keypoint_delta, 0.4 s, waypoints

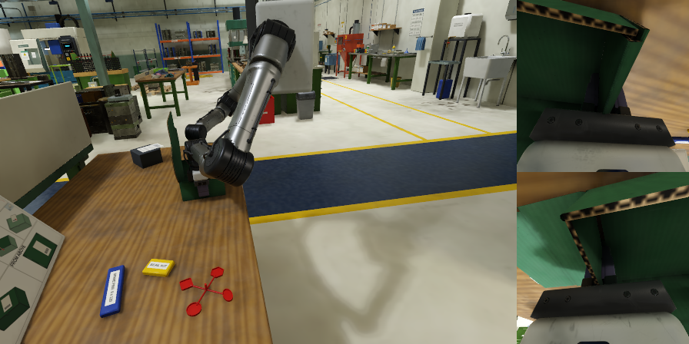R -293 512 1162, 0 100 0, 22 0 -98, 3. L -240 503 920, 0 100 1, 22 1 -97, 15. Base. Camera 1332, -2 43 90, 100 6 0

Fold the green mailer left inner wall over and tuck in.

R500501503500500496498500505 L501511498499500502501500493 B500500500
